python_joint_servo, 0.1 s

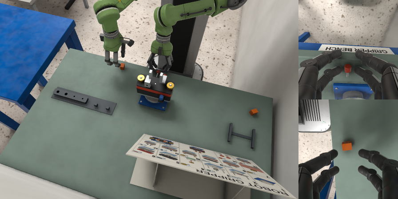R joints 4 -25 39 90 133 130 127, 389 -217 865, 0 0 -100, 100 3 0, 37, tips 19 -26 146, 18 27 146, -18 27 146, -18 -27 147. L joints -50 -20 25 90 135 102 110, 345 -28 812, 28 1 -96, -4 100 0, 23, tips 18 20 146, 18 -19 147, -18 -20 147, -18 20 146. Torso joints 800. Base. Camera 933 111 1603, -46 -15 -88, -30 95 -1
right.servo_j([0.061, -0.442, 0.685, 1.568, 2.316, 2.276, 2.223])
right.gripper.move(0.037)
right.move_thumb(0.019, -0.026, 0.146)
right.move_index(0.018, 0.027, 0.146)
right.move_middle(-0.018, 0.027, 0.146)
right.move_ring(-0.018, -0.027, 0.147)
left.servo_j([-0.866, -0.353, 0.438, 1.569, 2.361, 1.783, 1.922])
left.gripper.move(0.023)
left.move_thumb(0.018, 0.020, 0.146)
left.move_index(0.018, -0.019, 0.147)
left.move_middle(-0.018, -0.020, 0.147)
left.move_ring(-0.018, 0.020, 0.146)
torso.move(0.800)
base.move(0.000, 0.000, 0.000)

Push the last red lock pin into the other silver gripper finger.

right.servo_j([0.061, -0.442, 0.684, 1.568, 2.317, 2.275, 2.223])
left.servo_j([-0.970, -0.389, 0.383, 1.604, 2.275, 1.630, 2.127])
left.move_index(0.018, -0.020, 0.146)
left.move_middle(-0.018, -0.020, 0.146)
left.move_ring(-0.018, 0.020, 0.147)
